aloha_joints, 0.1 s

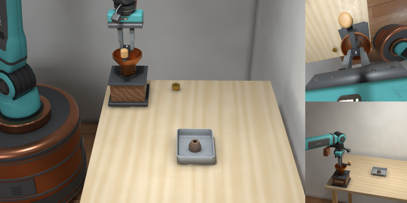R joints 0 4 93 0 83 -123, 699 1 200, 0 0 -100, -83 -55 0, 23. Camera 1664 -1142 939, -51 67 -54, 81 59 -2
[-0.003, 0.069, 1.626, -0.003, 1.444, -2.154, 0.21]

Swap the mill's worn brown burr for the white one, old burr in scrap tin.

[-0.003, 0.069, 1.638, -0.003, 1.433, -2.154, 0.00]
